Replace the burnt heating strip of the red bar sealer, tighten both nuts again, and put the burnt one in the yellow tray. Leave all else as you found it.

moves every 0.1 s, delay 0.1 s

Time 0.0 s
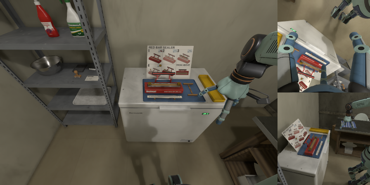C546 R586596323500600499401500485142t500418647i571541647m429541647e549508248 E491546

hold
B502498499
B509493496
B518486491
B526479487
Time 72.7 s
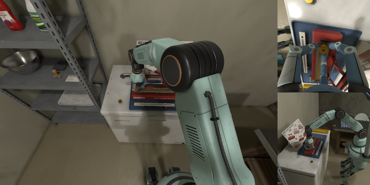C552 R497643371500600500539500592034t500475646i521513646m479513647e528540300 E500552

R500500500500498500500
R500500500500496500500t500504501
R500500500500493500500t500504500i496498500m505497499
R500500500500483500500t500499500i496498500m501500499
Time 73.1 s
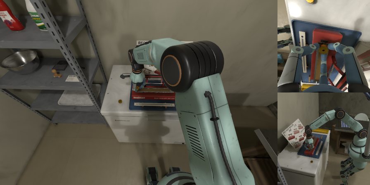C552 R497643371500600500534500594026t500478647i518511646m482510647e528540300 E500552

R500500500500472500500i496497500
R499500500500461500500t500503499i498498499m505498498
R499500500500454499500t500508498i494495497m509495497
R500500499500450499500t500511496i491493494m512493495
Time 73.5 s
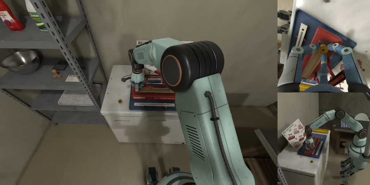C552 R497643371500600500487500599023t500479646i515511647m484510646e528540300 E500552

R500500499500449500500i490492494
R500500500500449500500m511493494
R500499500500449500500i491492495
R500499500500450500500
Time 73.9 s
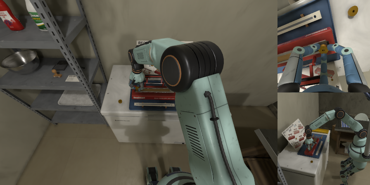C552 R497643371500600500422500562021t500480646i515511646m485510646e528540300 E500552

R501500500501450500500
R501499500501450499500
R501499500500449499500
R500500500500449500500
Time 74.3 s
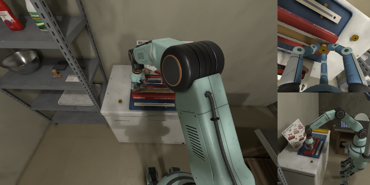C552 R497643371500600500400500491021t500480646i515511646m485510646e528540300 E500552

R501499500501450500500
R501499500501449499500
R500500501500449499500
R500500501500450500500
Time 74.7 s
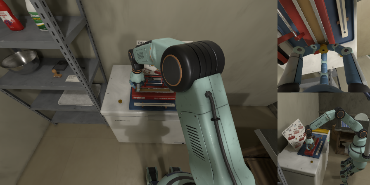C552 R497642370500600500435500424021t500480646i515510646m485510646e528540300 E500552

R501500500500450500500i491494495
R500500500501448500500
R500498501501452500500
R500492501500470499500
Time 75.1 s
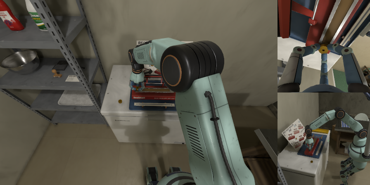C552 R497643370500600500506500400021t500481646i515511646m486510646e529540300 E500552

R499485501500491500500
R493480501500511500500
R484479501500525500500t500507497i492494496m508493496
R469486502500538500500i493495497m506493497
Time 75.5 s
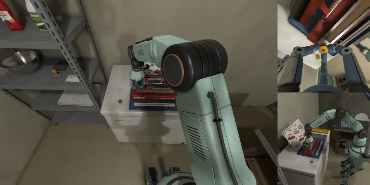C552 R495636371500600500511500401021t500480646i515511646m486510646e527538298 E500552

R457496504500548500500i492495496m508493496
R453504505499552501500t500509497i491494496m509493495
R455510504500553501500t500509496i490494495m510492494
R463524503500551501500i491494495
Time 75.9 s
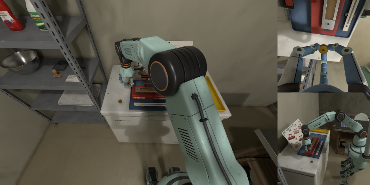C552 R477635372500600500443500418021t500480647i515510646m485510646e517548301 E500552

R473537502500545501500
R485544502500536501500
R496543501500525500500
R500535500500516500500
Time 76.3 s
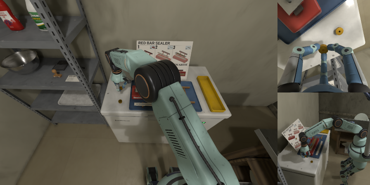C552 R467651373500600500406500466021t500480646i515510646m485509646e511559305 E500552

R500525500500511501500
R501518500t501508497i493496497m508494496
R501512500t501507498i495497498m506495497
R500506500t501507497
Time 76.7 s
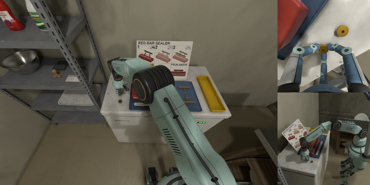C552 R467662373500600500402500479021t500480646i515510646m485509646e510563307 E500552

hold
Rt501507497
hold
Rt500505498i496497498m505496497
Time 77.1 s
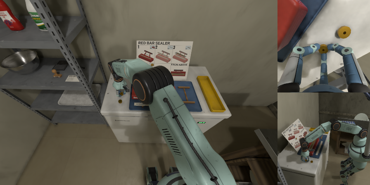C552 R467662373500600500402500479022t500480646i515511646m485510646e510563307 E500552

Rt500502499i499499499m502499499
Rt500499500i501501500m499500500
Rt500497500i503502500m497501500
Rt500495500i504502500m496502500
Rt500483500i514507500m484509500
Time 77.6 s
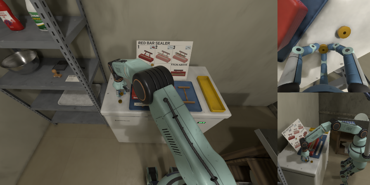C552 R467662373500600500402500479028t500477647i518512646m482511646e510563307 E500552

Rt500478500i521511500m479512500
Ri518509500m482510500
hold
hold
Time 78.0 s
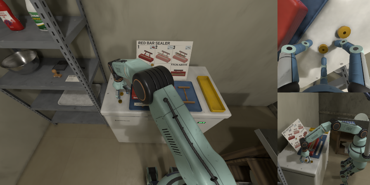C552 R467662373500600500402500479071t500455647i537522647m463522646e510563307 E500552

hold
hold
R500498500
R500492500500501500500
R500483500500503500500
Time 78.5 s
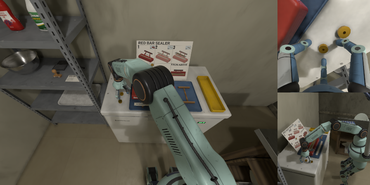C552 R467661373500600500402500479074t500455647i539523647m462523646e511562306 E500552

R500473500500511500500
R501464500500520500500
R504458499500530500500
R509455498500538500500
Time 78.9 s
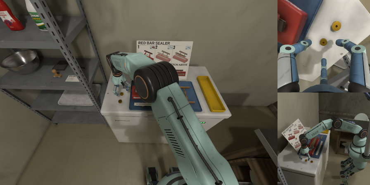C552 R468646373500600500400500509074t500455647i539523647m462523646e513555303 E500552

R519463496499544500500
R530473495499549500500
R538486494499551500500
R543494493499551500500
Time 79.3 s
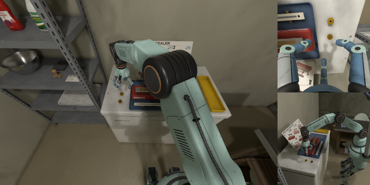C552 R480634371500600500431500572074t500455647i539523647m461523646e521543299 E500552

R547500494500547500500
R550503496500541500500
R550505500499531500500
R548506504499521500500
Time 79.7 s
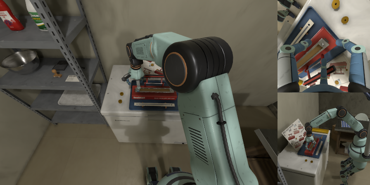C552 R501635370500600500485500599074t500455647i539523647m461523646e531535297 E500552

R542505505500513500500
R535505505500509500500
R525504503500506499500
R516503502500503499500
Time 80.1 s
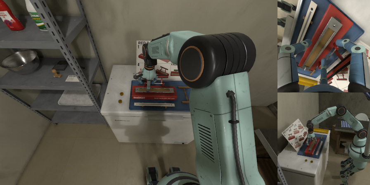C552 R516637372500600500501500600074t500455647i539523647m461523646e538534297 E500552

R507501501
R502500501
R500500500500500500500
R500500500
hold
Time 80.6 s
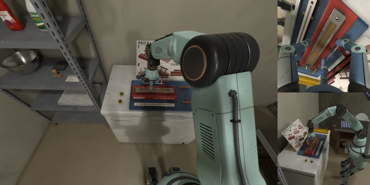C552 R518637372500600500502500600074t500455647i539523647m461523646e539534297 E500552

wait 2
R504504500
R509508500
R514512500
R517514500
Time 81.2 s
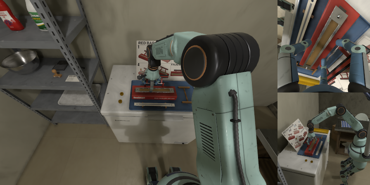C552 R521639372500600500502500600074t500455647i539523647m461523646e540535298 E500552

R514514500
R510513499
R506511499
R504509500
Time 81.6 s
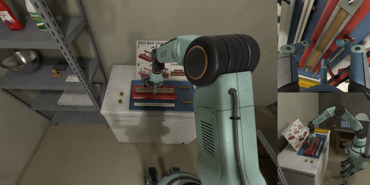C552 R527645372500600500502500600074t500455647i539523647m461523646e542536300 E500552

hold
R501501500
R500500500
hold
Rt500507500i496497500m504497500
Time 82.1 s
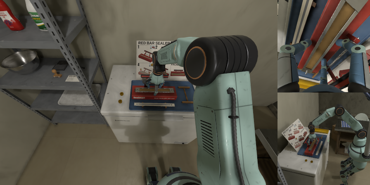C552 R527647372500600500502500600074t500455647i539523647m461523646e542537300 E500552

hold
Rt500506500
Rt500506500i496498500m503498500
Rt500506500i496498500m503498500
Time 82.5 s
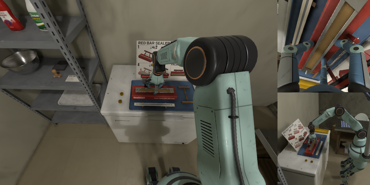C552 R527647372500600500502500600062t500462647i535520647m465520646e542537300 E500552

Rt500506500i496498500m503498500
Ri496498500m503498500
Rt500506499i497498500
Rt500508499m502498501
Rt500508498
Rt500508498i500497501
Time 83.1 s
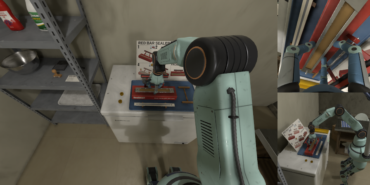C552 R527647372500600500502500600055t500467647i531520647m468520647e542537300 E500552

Rt500508497m501498500
hold
R500499500
R500494500
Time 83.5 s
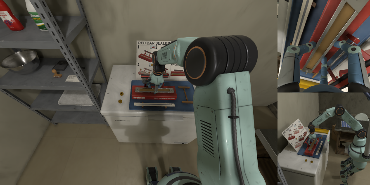C552 R527647372500600500502500600055t500468647i532520648m468520648e542537300 E500552

R500488500
R500484500
R500483500
R500484500
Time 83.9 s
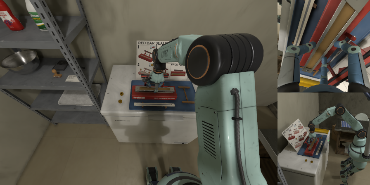C552 R527642372500600500502500600055t500469646i532521648m468521648e542534298 E500552

R500486500
R500492500
hold
hold
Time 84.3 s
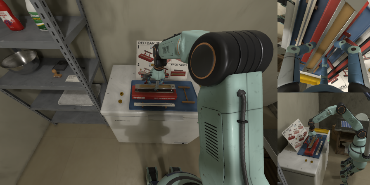C552 R527637372500600500502500600055t500469646i532521648m468521648e542533297 E500552

hold
hold
R508499500500494500500
R518499499500486500500
R529500499500478500500
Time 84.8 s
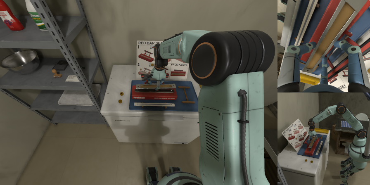C552 R531637372500600500492500600055t500469646i532521648m468521648e544532296 E500552

R538499498501471499500
R546499498501466499500
R551499498500462499500
R552500498499460499500
